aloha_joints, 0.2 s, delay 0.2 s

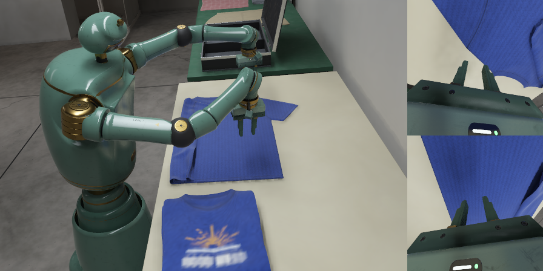R joints 90 2 -58 59 118 -133 -6, 602 -13 107, -7 13 -99, -96 -28 3, 34. L joints 113 52 -108 56 132 -102 -40, 604 491 92, 0 0 -100, -96 -28 0, 33. Torso joints 218. Base. Camera 660 -1313 864, -14 85 -50, 99 11 -9
[1.974, 0.914, -1.878, 0.975, 2.306, -1.789, -0.691, 0.30, 1.569, 0.043, -1.012, 1.038, 2.065, -2.327, -0.110, 0.31, 0.218, 0.000, 0.000, 0.000]

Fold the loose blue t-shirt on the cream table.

[1.974, 0.914, -1.878, 0.974, 2.307, -1.790, -0.691, 0.30, 1.646, -0.024, -1.085, 0.971, 2.030, -2.385, -0.070, 0.31, 0.218, 0.000, 0.000, 0.000]
